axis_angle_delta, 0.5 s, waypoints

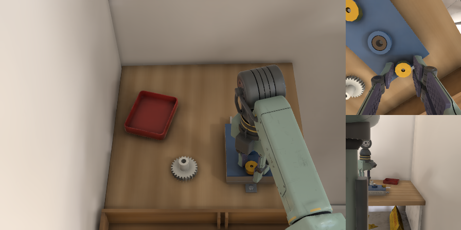R 599 -92 60, 0 0 -100, -77 64 0, 34. Camera 691 514 992, 7 -62 -78, -100 -3 -6

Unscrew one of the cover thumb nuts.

position: 0.0 0.0 -0.1; rotation: 0.00 0.00 -1.00 62.2; gripper: 0.0
